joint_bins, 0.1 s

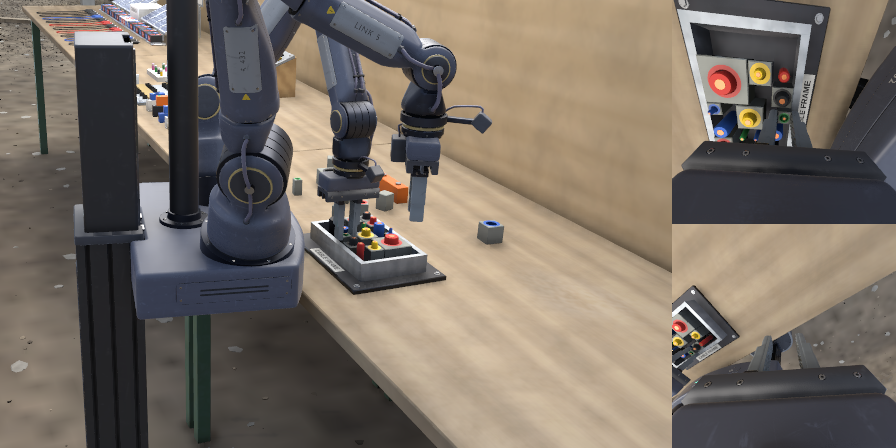R joints 18 -9 4 122 -21 63 13, 290 -323 1082, 0 0 -100, -30 -95 0, 33. L joints -32 42 7 126 -40 31 -4, 283 10 915, -1 -1 -100, -99 -17 2, 18. Torso joints 575. Base. Camera -195 -1515 1534, 27 90 -35, 96 -27 5

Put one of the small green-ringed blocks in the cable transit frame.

128 128 128 128 128 128 128 77 128 129 128 128 128 127 128 66 128 128 128 128
